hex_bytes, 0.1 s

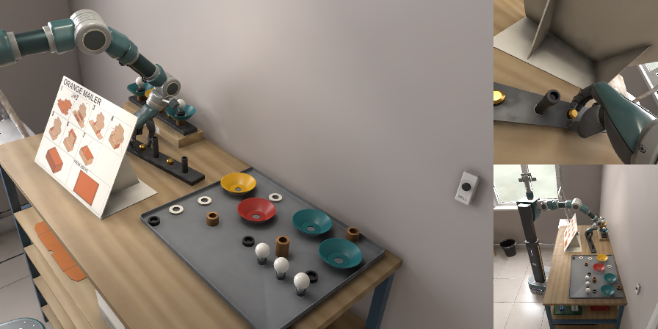R -330 748 1351, -1 100 0, -86 -1 -52, 23, tips 15 28 124, 23 66 125, 6 66 126, -10 40 66, -21 39 60. Base. Camera 787, 2 52 86, 100 -3 0

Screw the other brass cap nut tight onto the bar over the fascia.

7FC80B800800800800BEB800800800800800800800800800800800800800800800800800800
